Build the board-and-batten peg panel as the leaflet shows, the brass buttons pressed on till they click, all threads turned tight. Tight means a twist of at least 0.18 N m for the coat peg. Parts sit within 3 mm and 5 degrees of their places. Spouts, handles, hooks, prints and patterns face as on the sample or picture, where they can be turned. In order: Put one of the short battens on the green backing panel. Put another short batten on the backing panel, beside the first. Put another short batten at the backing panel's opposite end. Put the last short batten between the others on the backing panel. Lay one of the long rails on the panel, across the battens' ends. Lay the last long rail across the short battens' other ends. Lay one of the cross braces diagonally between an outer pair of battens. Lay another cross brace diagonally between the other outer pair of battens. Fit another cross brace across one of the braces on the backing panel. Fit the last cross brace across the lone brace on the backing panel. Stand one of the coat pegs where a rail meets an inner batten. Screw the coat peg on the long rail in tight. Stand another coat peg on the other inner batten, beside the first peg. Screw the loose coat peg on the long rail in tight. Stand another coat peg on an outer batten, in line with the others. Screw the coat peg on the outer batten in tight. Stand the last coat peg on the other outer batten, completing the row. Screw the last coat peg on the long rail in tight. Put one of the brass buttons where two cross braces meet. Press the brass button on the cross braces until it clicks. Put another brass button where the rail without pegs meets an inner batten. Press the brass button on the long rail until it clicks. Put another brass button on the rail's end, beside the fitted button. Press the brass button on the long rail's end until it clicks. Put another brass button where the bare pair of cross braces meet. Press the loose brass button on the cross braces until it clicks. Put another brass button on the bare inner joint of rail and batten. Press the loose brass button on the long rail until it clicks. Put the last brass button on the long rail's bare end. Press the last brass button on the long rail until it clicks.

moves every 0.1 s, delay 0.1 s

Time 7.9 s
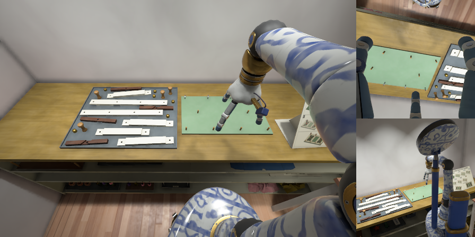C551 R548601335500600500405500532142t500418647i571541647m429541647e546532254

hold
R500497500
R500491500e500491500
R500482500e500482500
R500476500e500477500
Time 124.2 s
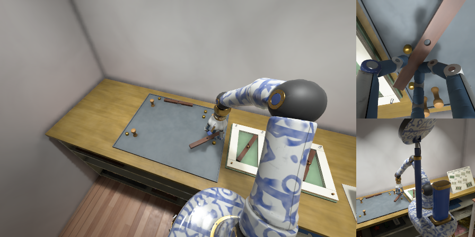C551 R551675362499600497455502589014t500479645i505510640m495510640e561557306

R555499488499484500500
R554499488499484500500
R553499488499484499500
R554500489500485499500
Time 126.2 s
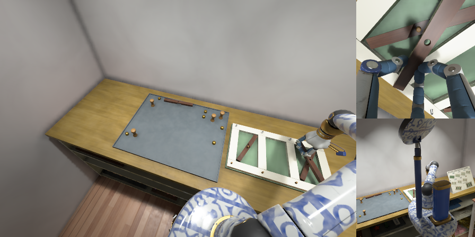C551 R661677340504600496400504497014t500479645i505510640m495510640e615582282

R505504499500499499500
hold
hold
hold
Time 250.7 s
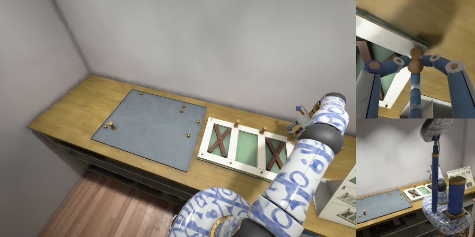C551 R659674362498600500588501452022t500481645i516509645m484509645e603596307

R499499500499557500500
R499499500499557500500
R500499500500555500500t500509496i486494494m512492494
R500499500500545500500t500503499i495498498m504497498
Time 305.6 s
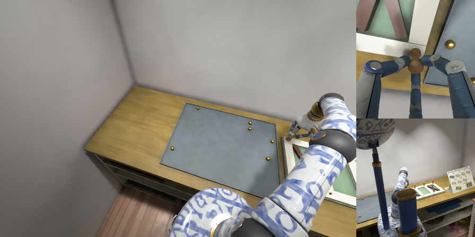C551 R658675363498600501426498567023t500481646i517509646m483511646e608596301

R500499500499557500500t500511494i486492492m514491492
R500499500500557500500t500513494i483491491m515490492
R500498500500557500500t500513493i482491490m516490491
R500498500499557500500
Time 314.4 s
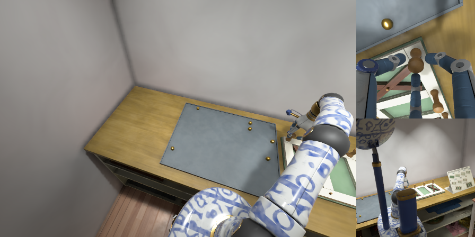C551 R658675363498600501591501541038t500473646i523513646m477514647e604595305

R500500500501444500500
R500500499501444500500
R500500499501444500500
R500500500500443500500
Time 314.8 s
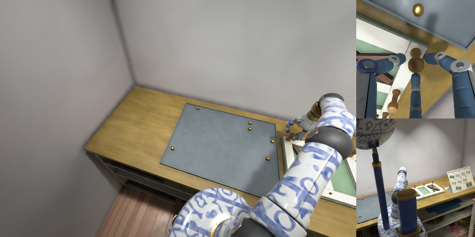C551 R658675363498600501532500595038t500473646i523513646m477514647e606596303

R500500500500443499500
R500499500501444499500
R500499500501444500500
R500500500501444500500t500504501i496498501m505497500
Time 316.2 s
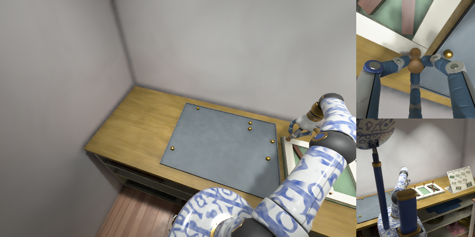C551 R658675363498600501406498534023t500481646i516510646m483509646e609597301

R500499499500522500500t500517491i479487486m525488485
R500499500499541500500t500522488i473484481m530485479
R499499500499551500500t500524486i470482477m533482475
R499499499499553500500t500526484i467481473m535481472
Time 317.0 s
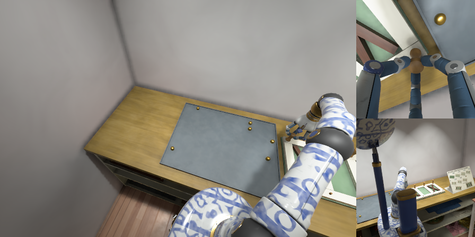C551 R658675363498600500495500600021t500482645i516509645m484509646e606596303

R499498499499552500500
R499498500499552501500
R500498500499553501500
R500498500499553500500
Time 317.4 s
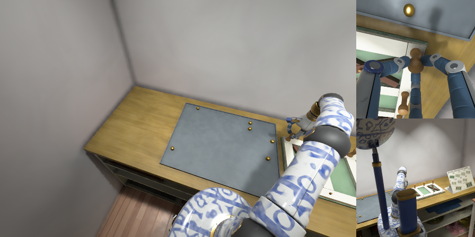C551 R658675363498600501566501575021t500482645i517508645m484509646e605596304

R499498500499553500500e498498500
R499498500500552500500
R500498499500552500500
R500498500499553500500
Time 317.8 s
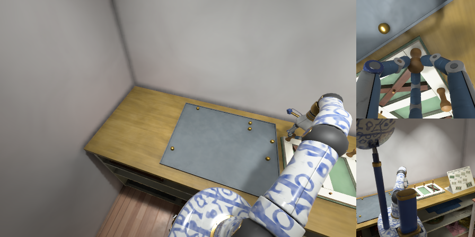C551 R657675363498600501600501508021t500482645i517508645m484509646e604596305

R500498500499553500500
R500498500500553500500i466483473m534480472
R500498500500553500500
R500498500500552501500
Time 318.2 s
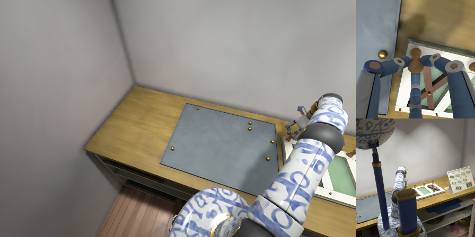C551 R658675363499600500576501435021t500482645i516509645m484509646e602596307

R500498500500551501500
R500498499499550500500
R499498500499541500500
R499498500500531500500
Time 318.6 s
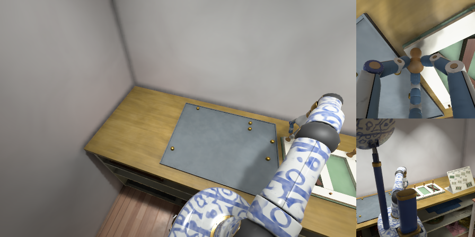C551 R658675363498600500513500401021t500482645i516509645m484509646e601596308

R500498499500526500500t500521488i471486480m529483478
R500498499500525500500t500520489i471486481m528483480
R500498500500524500500t500524486i468485477m531481475
R500498500500523500500t500526484i465484473m533479472
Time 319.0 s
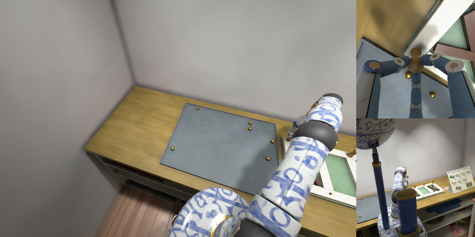C551 R658675363498600501474500403021t500482645i518507645m485510646e600596309

R500499499500496500500i464485473m532478472
R500499499i463486473m531477472
hold
hold
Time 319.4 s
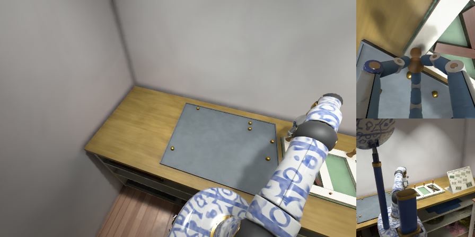C551 R658675363498600501474500403021t500482645i517508645m485510645e600596309

hold
R500499500500507500500
R500499500500514500500
R500499500500518500500
R500499499500517500500
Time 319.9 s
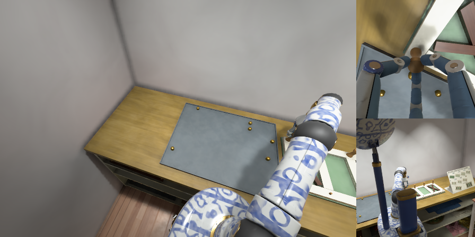C551 R658675363499600500465500406021t500482645i518507645m486510645e600596309

R500499499500511500500i463487473m530476472
hold
Ri461489473m529474472
hold
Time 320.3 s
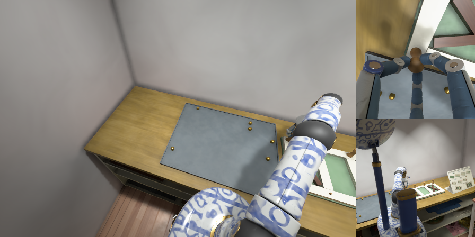C551 R658675363499600500451500413021t500482645i518506645m486512645e599596310

R500499499500502500500
R500499499500507500500i461490473m529473472
R500499499500512501500
R500499499500510501500
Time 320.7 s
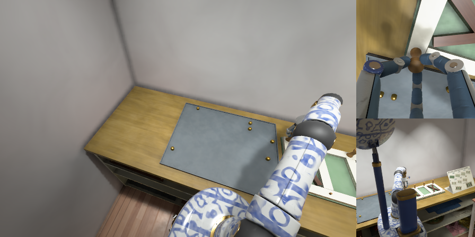C551 R658675363499600501448500415021t500482645i518506645m486512645e599596310

Ri460492473m529472472
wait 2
Rt500514493i477495488m518486488
R500498499t500499500i500499500m501500500
Ri501500500m499500500
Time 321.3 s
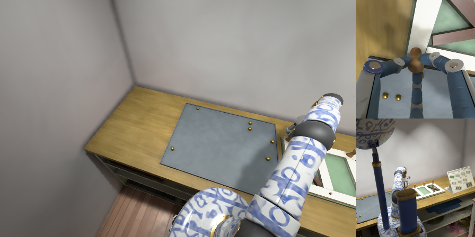C551 R658675363498600501441499419021t500482645i519505645m486512646e599597310

Rt500499500i501501500m499500500
Rt500499500i501502500m499500500
R499499500t500498500i502502500m498500500
Rt500493500i505506500m492502499
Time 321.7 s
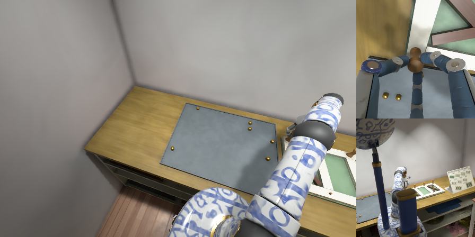C551 R658675363498600501440499420026t500479645i521506646m484514646e600597310

R500497500t500492501i504507501m492502500
R500488500t500495501m493501500
R497479502500499500500t500501501i497502501m501497501
R486475511500494499500t500504500i495499500
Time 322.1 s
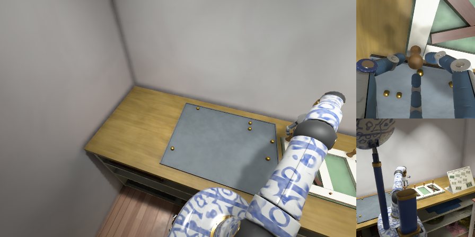C551 R657672363498600501440499420040t500471646i525513647m476515646e599595310

R474478520500490499500t500505500
R463485527500487499500t500503499i496498498m504498498
R459493530501484499500t500511496i486492494m514492493
R457500532501483499500t500502499i497499499m503498499
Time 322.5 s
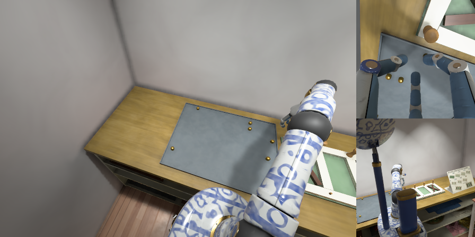C551 R645664372500600501454501411029t500477646i519511646m481511646e593589312

R457505533501484499500t500507497i491495496m509495496
R457510533501484499500t500496503i506504504m494504504
R459514532501484499500i506503503
R462519529501485499500
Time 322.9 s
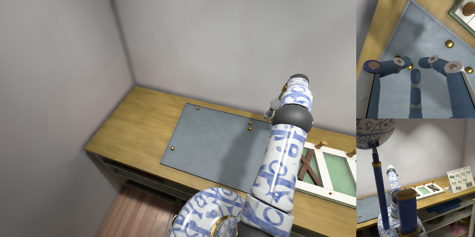C551 R630666385501600502474502403015t500482644i512507643m488507643e583588318

R467523525501487499500
R478526516501492500500
R490524507501496500500
R497514503
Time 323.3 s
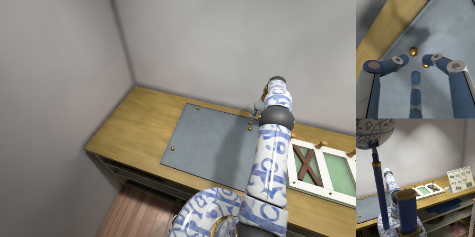C551 R616677395502600503492503400027t500478647i519511646m481511647e577595323

R499505500
hold
R501499500
hold
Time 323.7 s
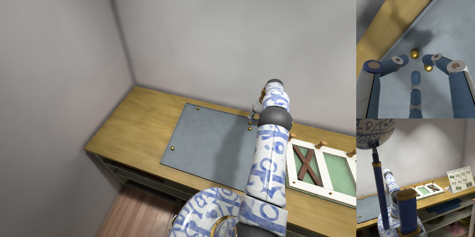C551 R615679395502600504493504400028t500478647i519511646m481511647e577596324

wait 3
R500500500
hold
hold
R499505501
R498510501
R499513502
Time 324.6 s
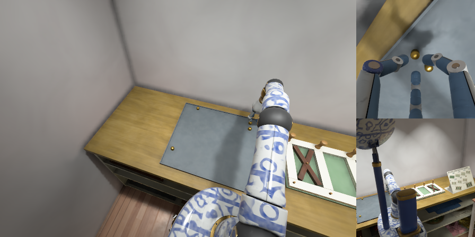C551 R615680396502600504493504400028t500478647i519511646m481511647e577597324

R499514501
R500515500
R500516500
R500513500
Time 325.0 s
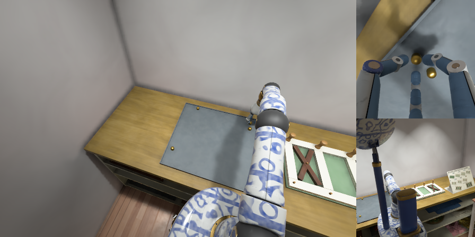C551 R615686396502600504493504400028t500478647i519511646m481511647e577601325

R500508500t500504500i498499500m503498500
R499504500t500506500i493496500m508495500
R500502500t500506500i491495500m505497500
Rt500506500i496498500m505497500
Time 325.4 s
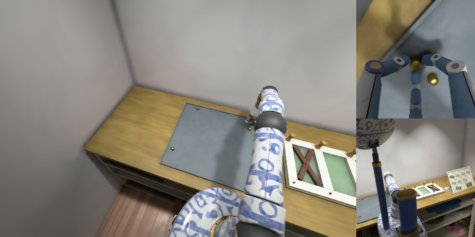C551 R615690396502600504493504400025t500480647i518510647m482510647e577604325

Rt500503498i498499498m503498498
Rt500506497i494497496m508495496
Rt500508495i489494493m512493493
Rt500509496i488494494
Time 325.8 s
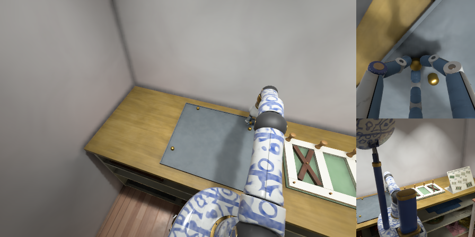C551 R615690396502600504493504400017t500484647i515508647m486508647e577604325

hold
Ri489494495
hold
R500499499
